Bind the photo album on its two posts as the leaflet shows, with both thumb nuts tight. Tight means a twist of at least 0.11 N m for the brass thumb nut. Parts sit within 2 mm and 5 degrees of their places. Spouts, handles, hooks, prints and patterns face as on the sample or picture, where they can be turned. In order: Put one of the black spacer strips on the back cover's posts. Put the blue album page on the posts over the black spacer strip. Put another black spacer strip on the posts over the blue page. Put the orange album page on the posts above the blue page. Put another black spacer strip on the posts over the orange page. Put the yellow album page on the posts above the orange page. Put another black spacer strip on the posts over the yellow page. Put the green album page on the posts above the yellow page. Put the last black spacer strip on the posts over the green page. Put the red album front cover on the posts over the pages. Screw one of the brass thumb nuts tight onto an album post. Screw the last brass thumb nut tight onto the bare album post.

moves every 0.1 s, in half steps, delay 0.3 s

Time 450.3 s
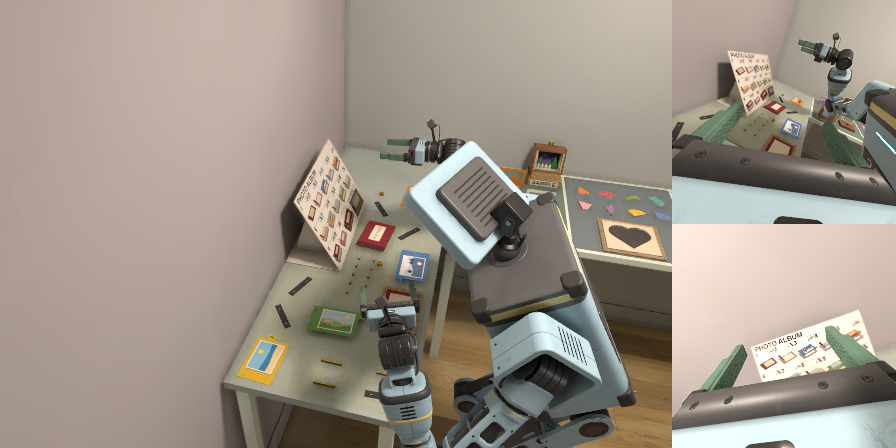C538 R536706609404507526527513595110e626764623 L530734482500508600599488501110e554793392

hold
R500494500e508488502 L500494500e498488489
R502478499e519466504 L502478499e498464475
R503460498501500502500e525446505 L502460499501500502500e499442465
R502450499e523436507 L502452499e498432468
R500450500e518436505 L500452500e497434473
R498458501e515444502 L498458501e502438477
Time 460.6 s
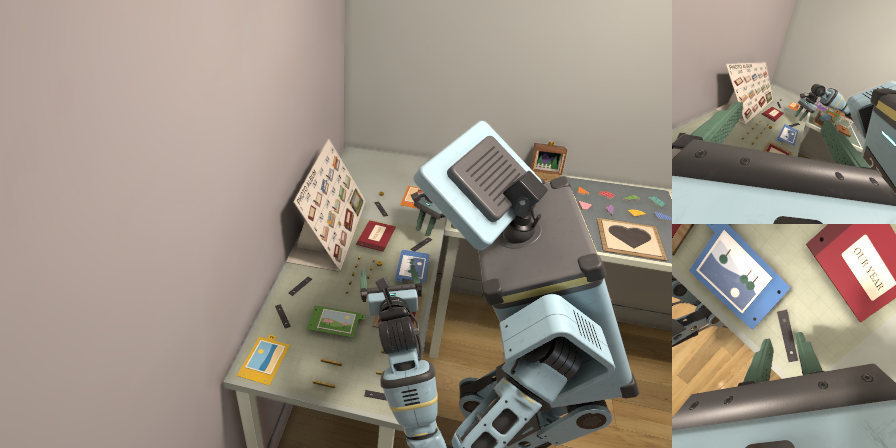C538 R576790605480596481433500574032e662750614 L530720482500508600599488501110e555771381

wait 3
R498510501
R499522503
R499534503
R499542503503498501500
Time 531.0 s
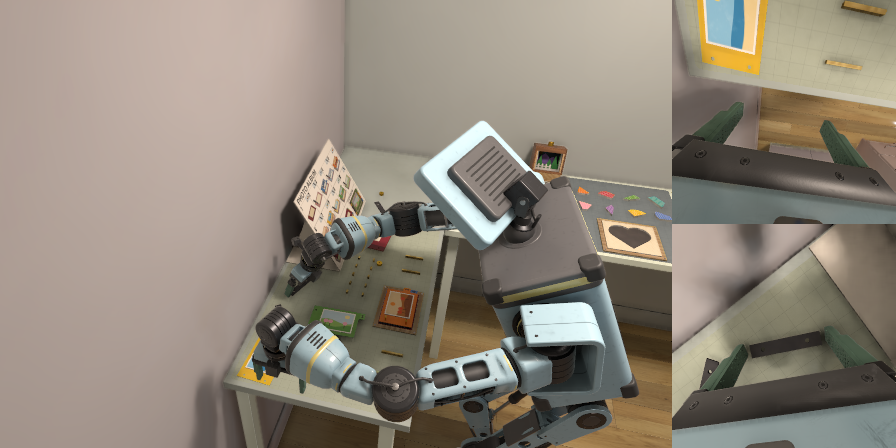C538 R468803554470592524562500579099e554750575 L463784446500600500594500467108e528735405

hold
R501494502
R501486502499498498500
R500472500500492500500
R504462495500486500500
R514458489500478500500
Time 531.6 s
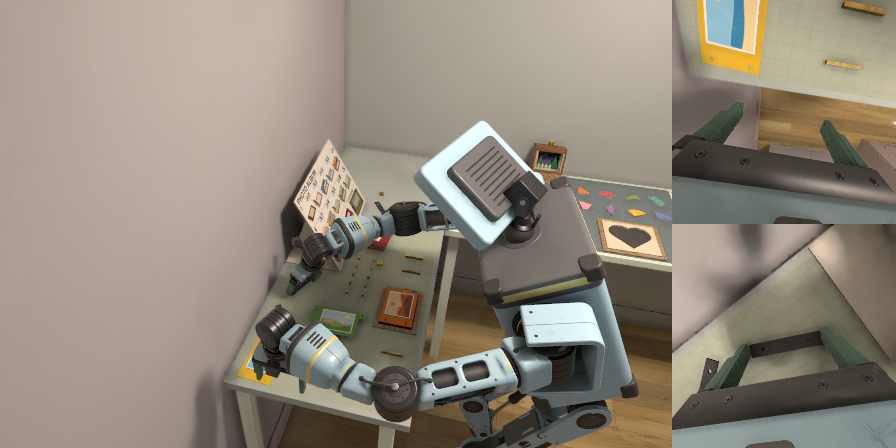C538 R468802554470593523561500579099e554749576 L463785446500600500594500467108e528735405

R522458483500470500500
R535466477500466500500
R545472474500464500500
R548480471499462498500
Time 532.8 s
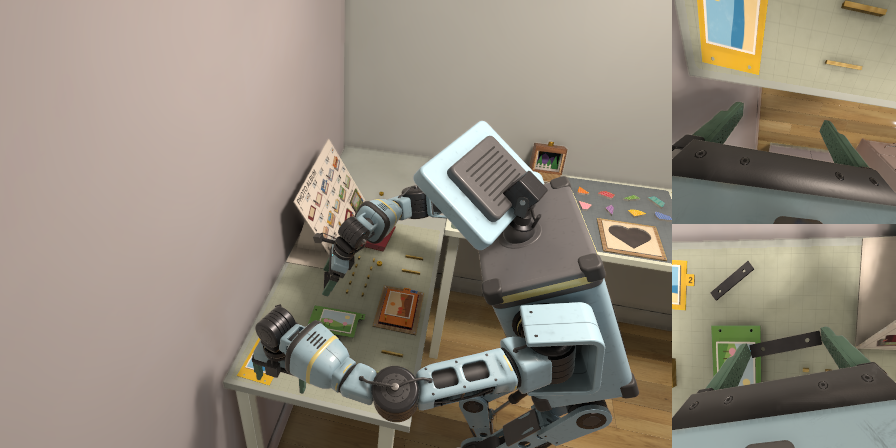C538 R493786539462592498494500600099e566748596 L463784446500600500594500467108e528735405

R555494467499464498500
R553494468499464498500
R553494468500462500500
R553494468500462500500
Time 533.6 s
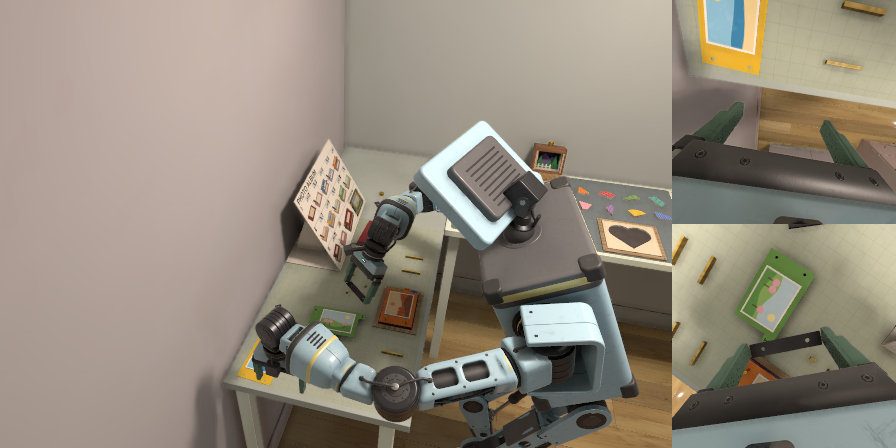C538 R517784525469592478442500581099e572747603 L463784446500600500594500467108e528735405

R556498469500462500500
R556500469499464498500
R556504469499464498500e497498499
R553514471500464500500
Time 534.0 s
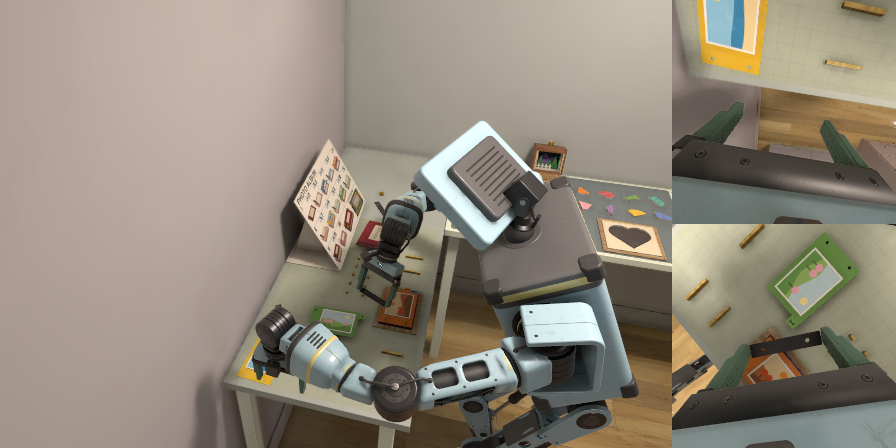C538 R529783518476592470421499562099e574747604 L463784446500600500594500467108e528735405

R546522475500466500500
R533528481499470498500
R521532489499474498500
R511528495500484500500
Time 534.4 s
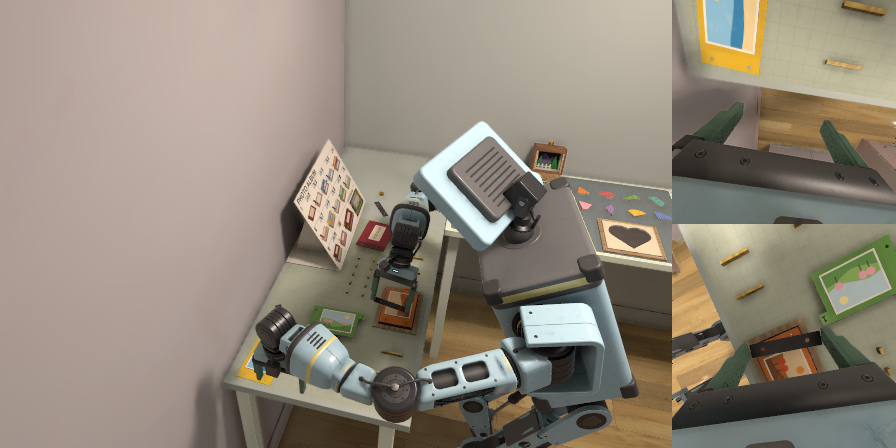C538 R540785512485592465408500539099e574748604 L463784446500600500594500467108e528735405

R504520500500492500500
R500514500
R500510500
hold
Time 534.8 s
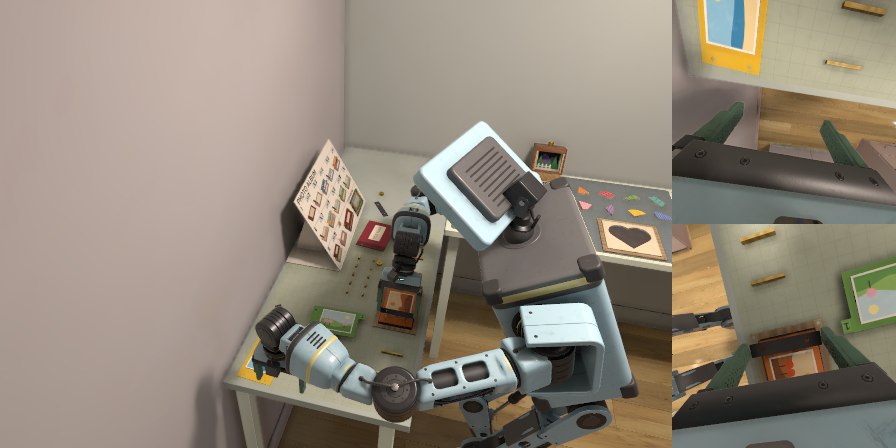C538 R544791511490592463403500526099e575751604 L463784446500600500594500467108e528735405

hold
hold
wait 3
R497504499
R496508500
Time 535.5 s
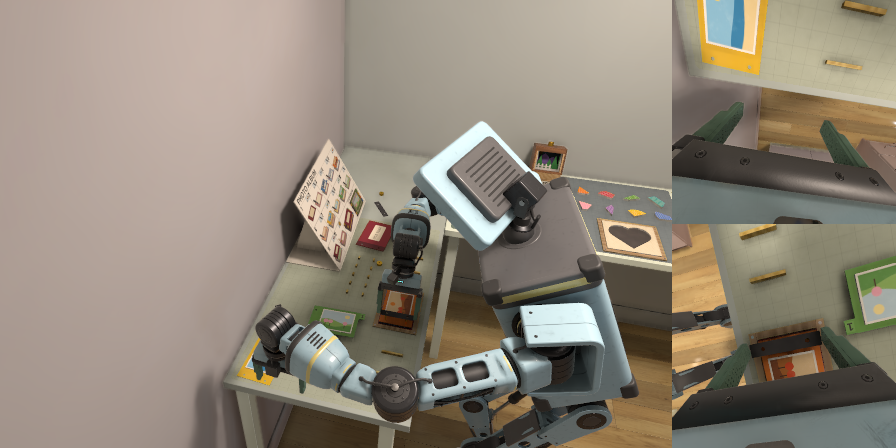C538 R544792511490592463403500526099e575751603 L463784446500600500594500467108e528735405

R496508500
R498506501501500502500
hold
hold
hold
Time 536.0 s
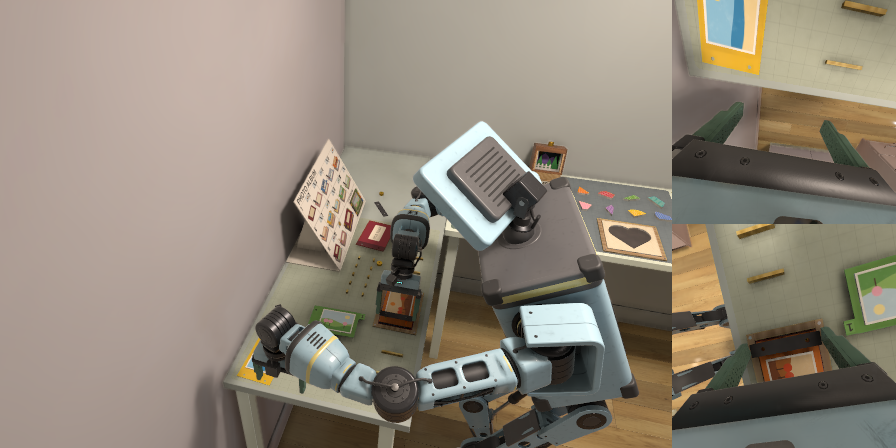C538 R543794511490592463403500526099e575752603 L463784446500600500594500467108e528735405

R499500498
R499504498499498498500
R500506500
R500506500
R500504500
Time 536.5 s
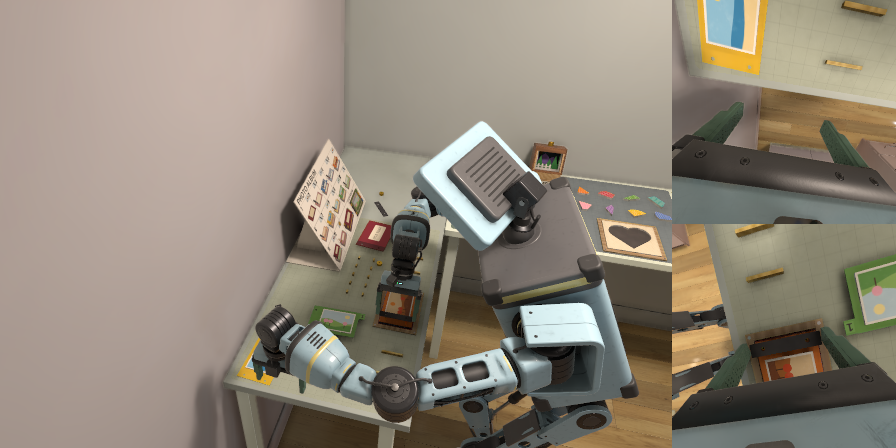C538 R543794511490592463403500525099e575752603 L463784446500600500594500467108e528735405

R500504500
R500506500
R500508500
R500510500
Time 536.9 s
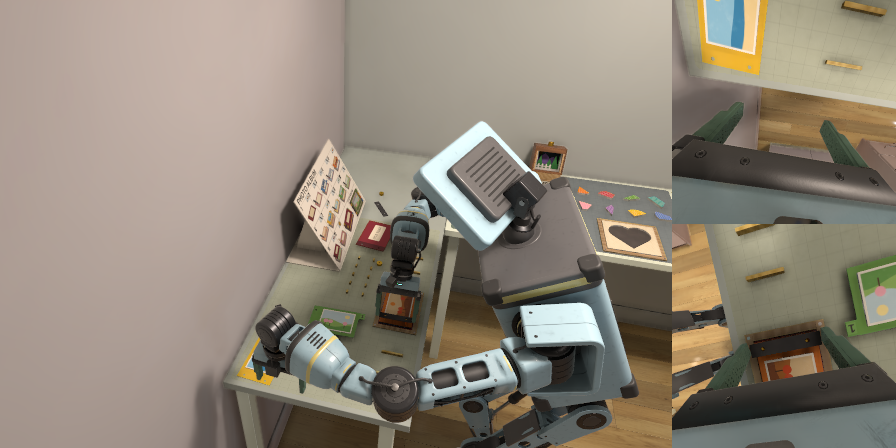C538 R543795510491592463403500525099e575753603 L463784446500600500594500467108e528735405

R500508500
R501510502
R501514502502500499500
R500500500502500499500
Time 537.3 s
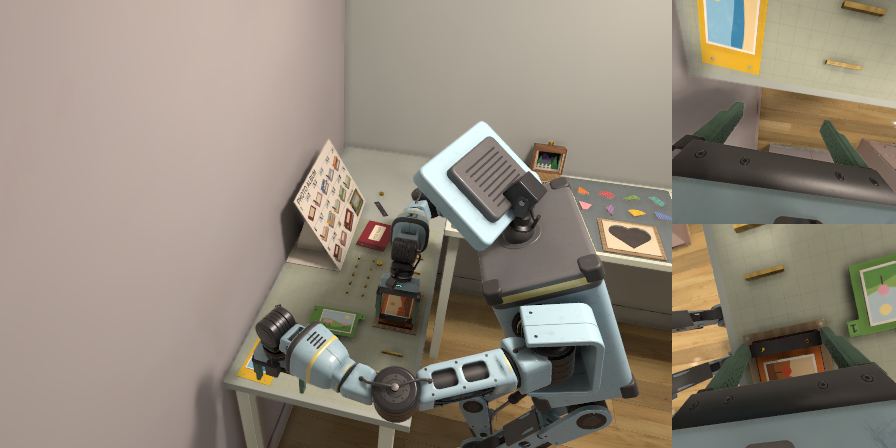C538 R543796510491592462403500525099e576753603 L463784446500600500594500467108e528735405

hold
hold
hold
hold
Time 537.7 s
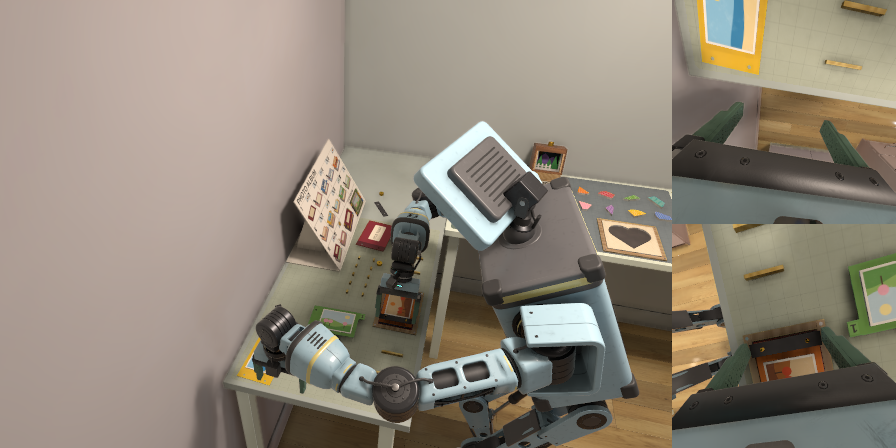C538 R543796510491592463403500525099e576753603 L463785446500600500594500467108e528735405

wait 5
R501500502
R501502502
R502506499
R502508499
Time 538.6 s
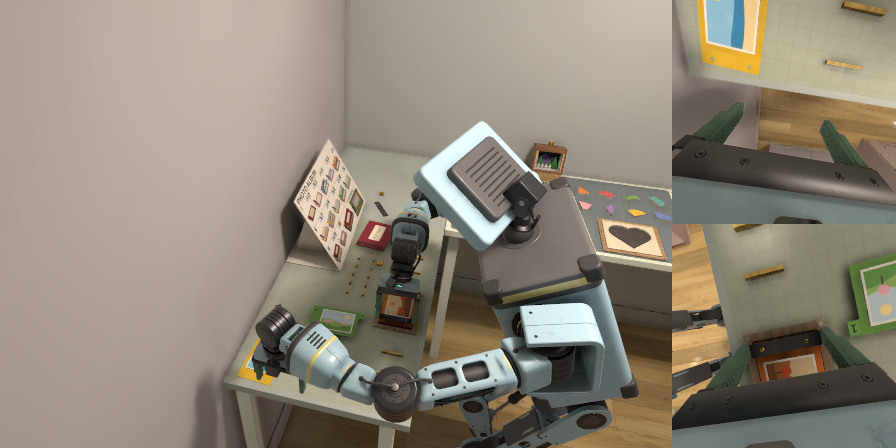C538 R543796511491592463403500525099e576753603 L463784446500600500594500467108e528735405

R500512500
R500516500
R500500500
hold
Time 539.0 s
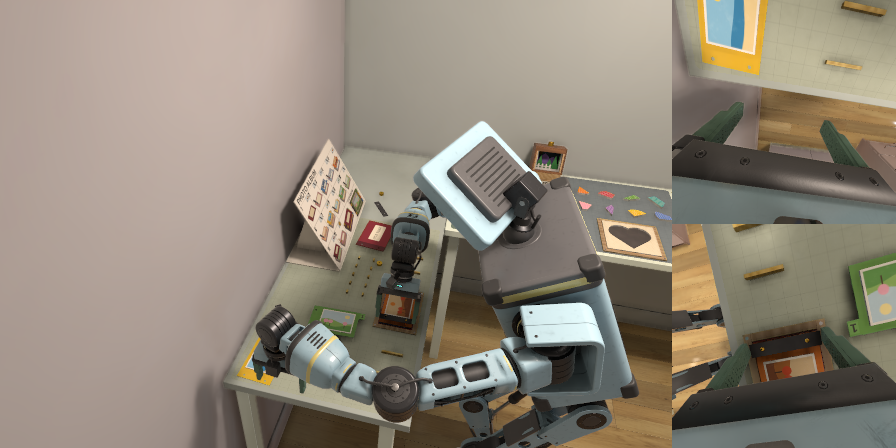C538 R543796511490592463403500525099e576753603 L463784446500600500594500467108e528735405

hold
hold
hold
hold
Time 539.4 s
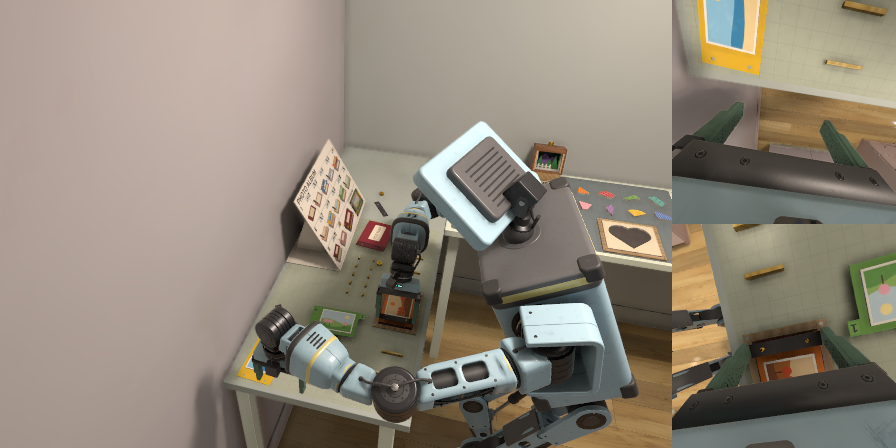C538 R543796511491592463403500525099e576753603 L463784446500600500594500467108e528735405

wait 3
R502500499
hold
R502502499
R500506500
R500508500
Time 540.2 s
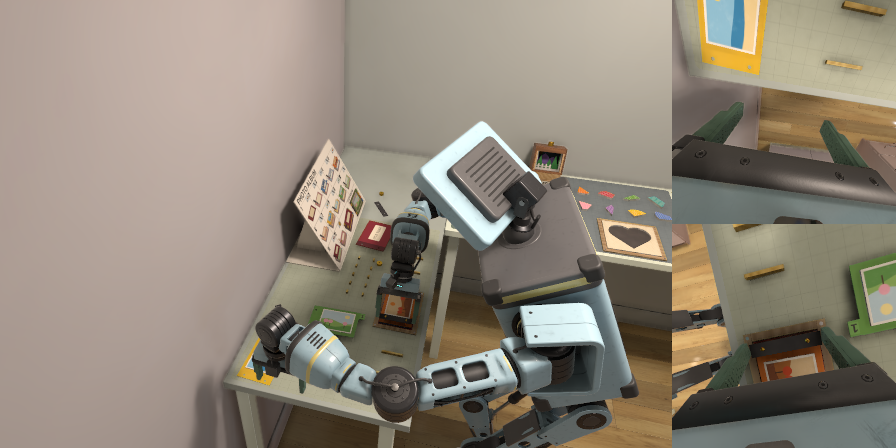C538 R543796510491592463403500525099e576753603 L463784446500600500594500467108e528735405

R500508500
R500508500
R500510500
R500510500
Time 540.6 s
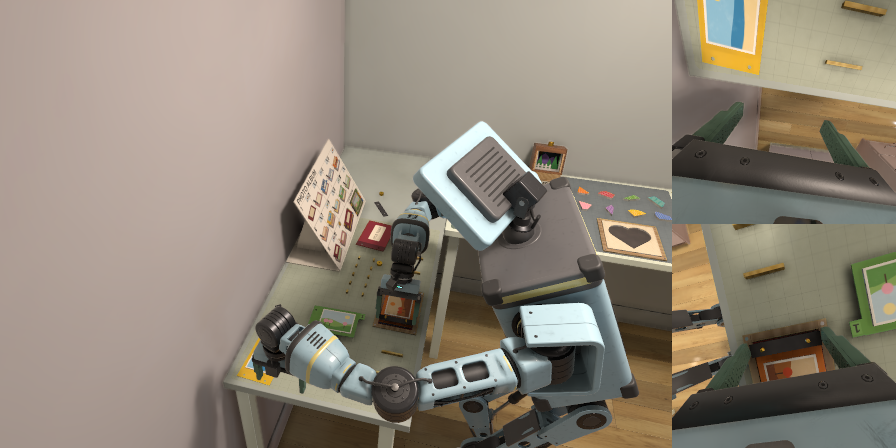C538 R543798510491592463403500525099e576754603 L463784446500600500594500467108e528735405

R500508500
R500506500
hold
hold
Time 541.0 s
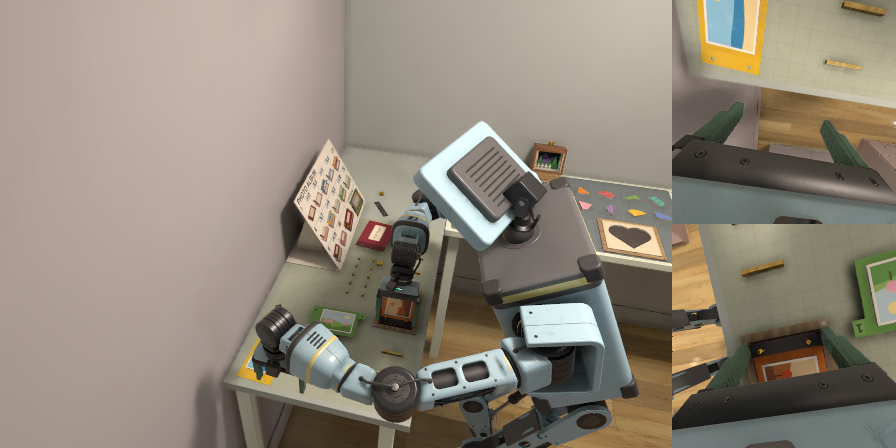C538 R543800510491592463403500525099e577755603 L463784446500600500594500467108e528735405

R500500500
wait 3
R500500500500500500508
hold
hold
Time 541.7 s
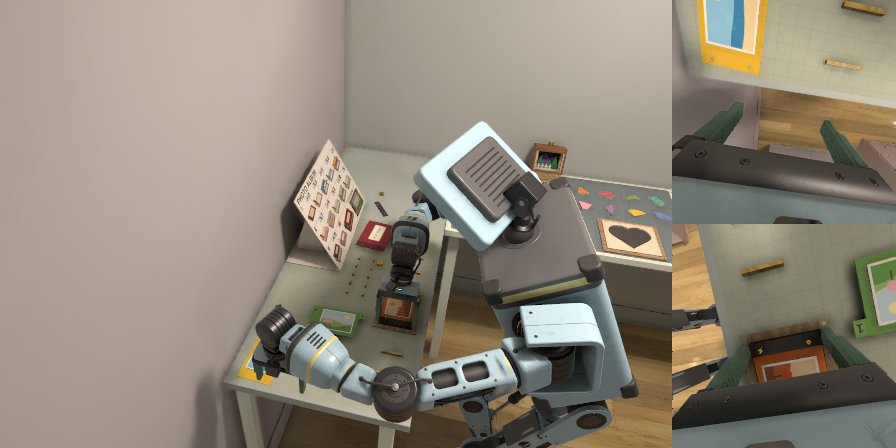C538 R543800510491592463403500525099e577755603 L463784446500600500594500467108e528735405

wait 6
R500494500 L503508498
R500484500500502500500 L507520496
R501470502500506500500 L510530494
R499458506500512500500 L512532492
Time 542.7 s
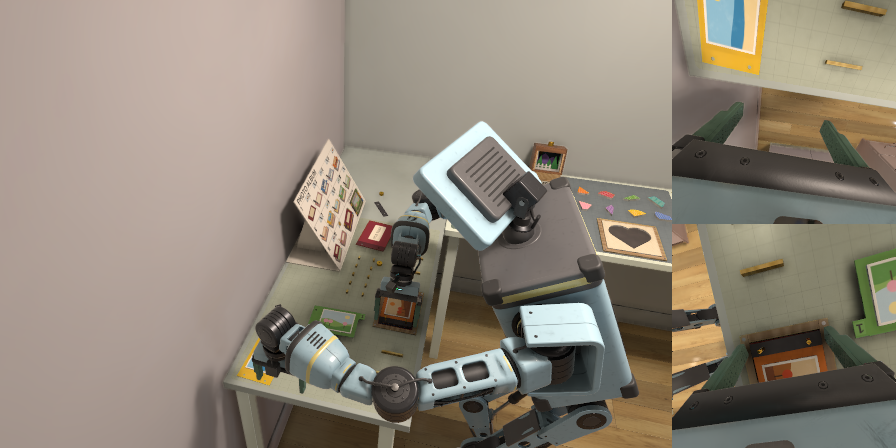C538 R543800510491592463403500525107e577755603 L463785446500600500594500467108e528736405

R495454518500522500500 L508526495
R493458533502530499500 L505516497500498500500
R489466550500536500500 L504508500
R488476560500538500500
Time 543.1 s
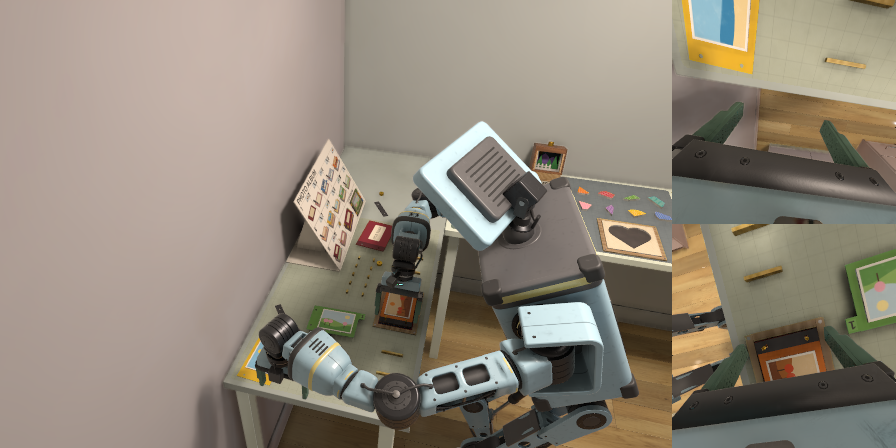C538 R543792511488592464405500531107e576752604 L465791445500600500594500467108e529739402

R489484564500538500500 L500500500
R487490565500538500500
R487496568502538499500
R487498568502538499500
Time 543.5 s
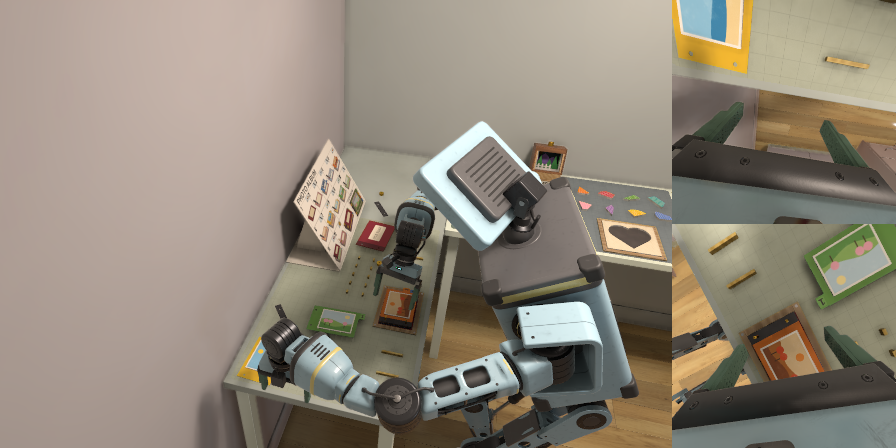C538 R541786523479592468417500556107e583747611 L466792445500600500595500467108e530740401

R488498567500538500500e542476528
R489498569501540502500
R491500568501538502500
R491500568500538500500
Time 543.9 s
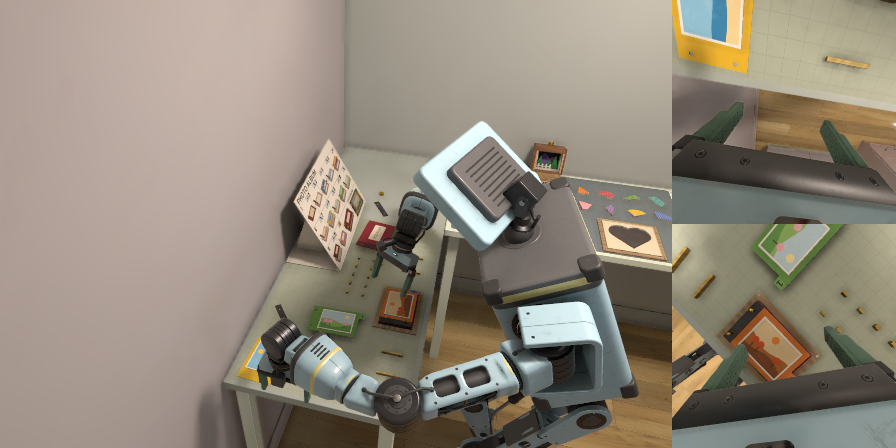C538 R538785537471593476437500577107e593743618 L466792444500600500595500467108e530740401

R494500568502538499500
R497500569502538499500
R499498569500538500500
R502498570500540500500
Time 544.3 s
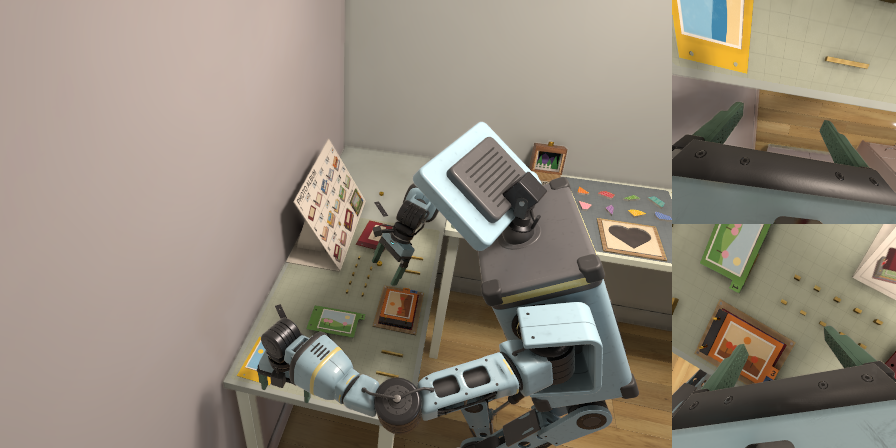C538 R536784552465593486462500592107e602739622 L466792444500600500595500467108e530740401

R504500569500538500500
R506500569500538500500
R511498569500538500500
R513498568502538499500
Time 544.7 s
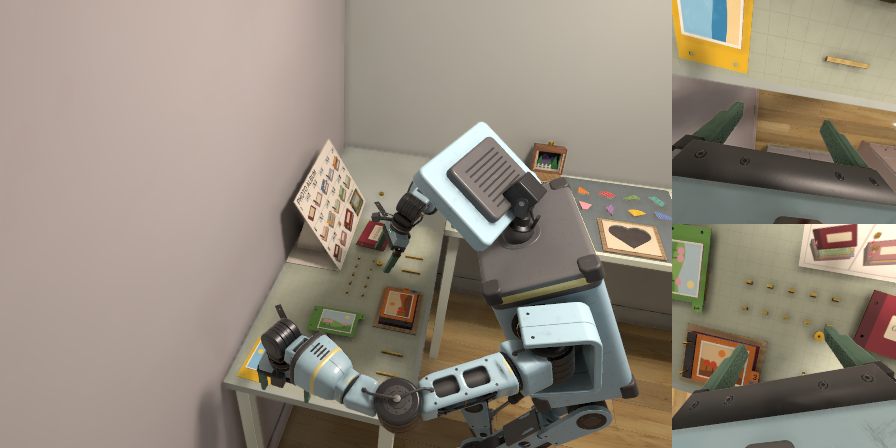C538 R536784567463593496490500600107e611735625 L466792444500600500595500467108e530740401

R514498567502538499500
R518500565500538500500
R522500564500538500500
R523498566500540500500
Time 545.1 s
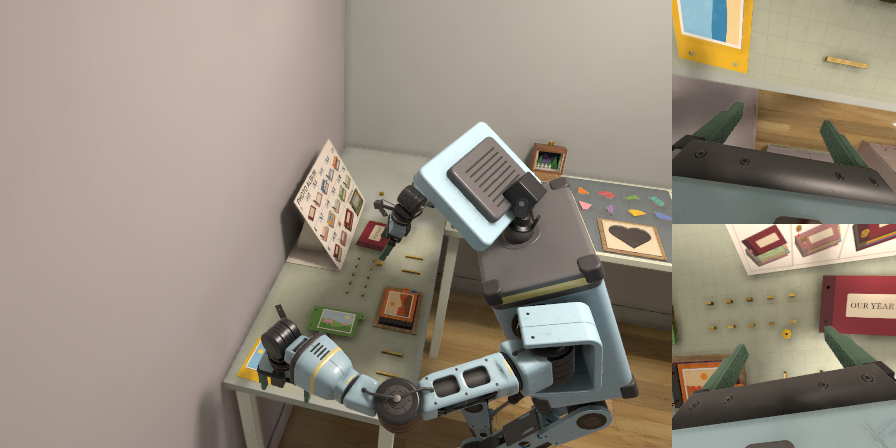C538 R538784582464593507519500598107e619730627 L466792444500600500595500467108e530740401

R525498565500540500500
R528500563500538500500
R532500560500538500500
R533498559500538500500
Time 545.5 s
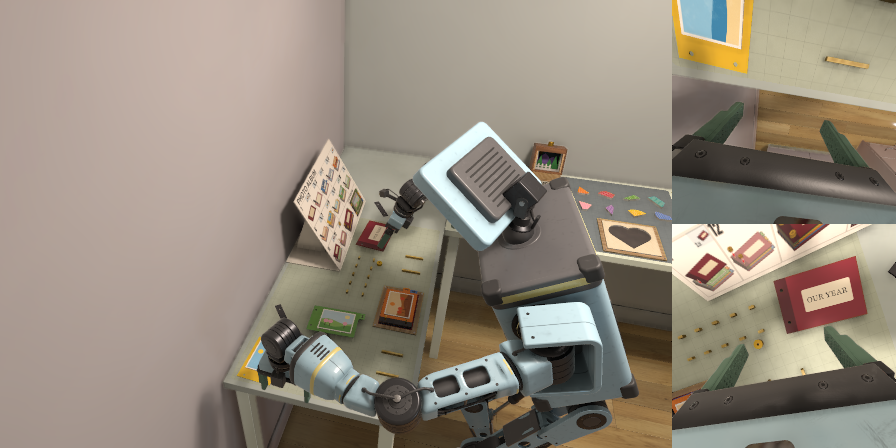C538 R542784595467593516544500590107e625726628 L466792444500600500595500467108e530740401

R536498560502538499500
R535498558501538497500
R535500558499538498500
R532500558500538500500
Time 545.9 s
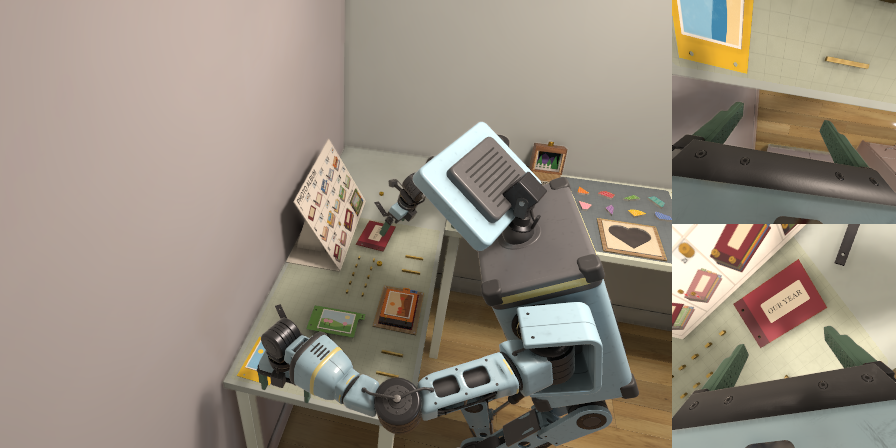C538 R549784610474593526571500571107e634718628 L466792444500600500595500467108e530740401

R531498552500534500500
R527498542500528500500e519494497
R519500530500520500500
R511500521500514500500
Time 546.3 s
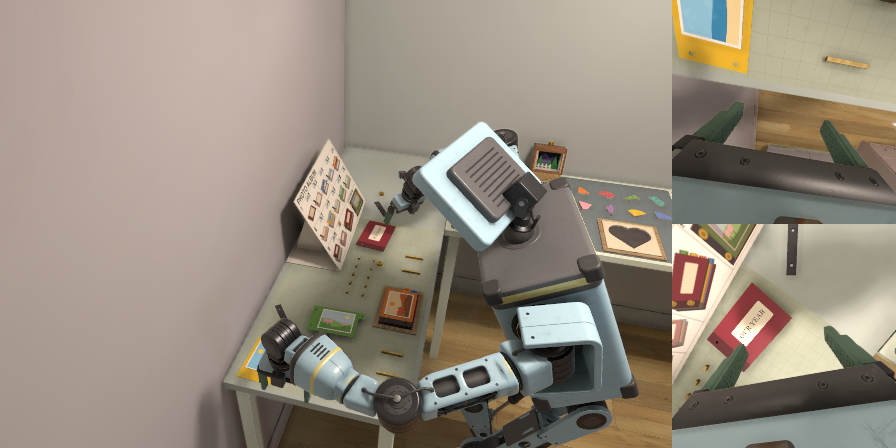C538 R557784623483593532588500548107e639714627 L466792444500600500595500467108e530740401

R508502512
R503500505500504500500
R502500503
R502500503
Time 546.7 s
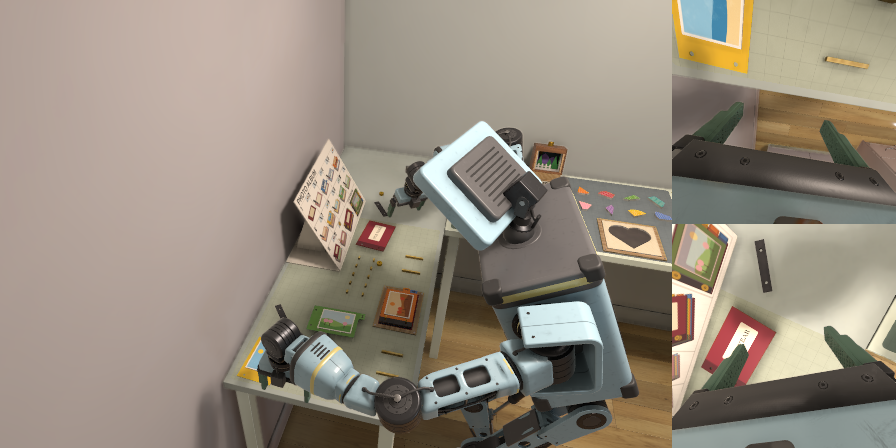C538 R560784629488593534594500535107e641713626 L466792444500600500595500467108e530740401

hold
hold
hold
B501498500
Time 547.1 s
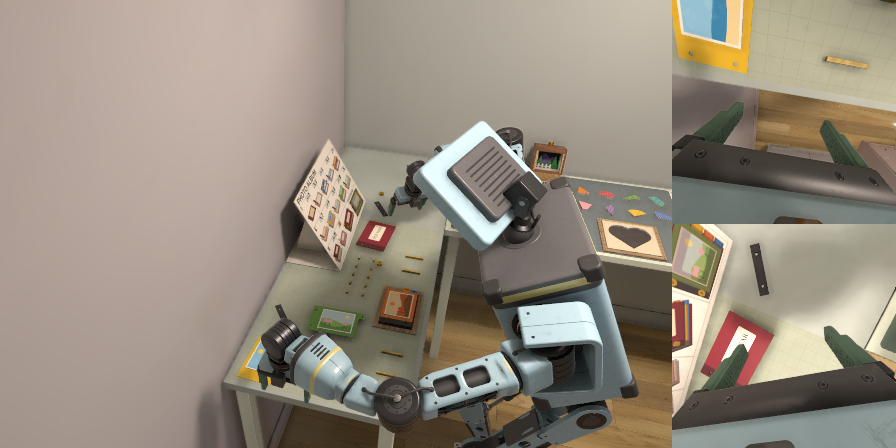C538 R561783630488593534594500534107e641713626 L466792444500600500595500467108e530740401

B505493500
R499500503500502500500 B509486500
B514480500
R498504504500500500500 B518474500
B521470500
